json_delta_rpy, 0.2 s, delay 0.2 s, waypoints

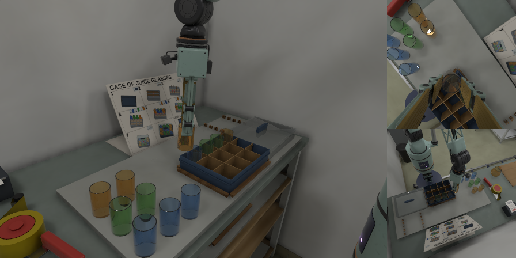R 680 210 1047, 1 2 -100, 71 -71 -1, 52. Camera 202 780 1363, 57 -72 -40, -77 -64 5

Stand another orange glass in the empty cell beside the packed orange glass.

{"arm": {"position": {"x": -30.2, "y": -102.5, "z": -0.7}, "rotation": {"roll": -0.8, "pitch": 0.4, "yaw": 0.0}, "grip": 0.24}}
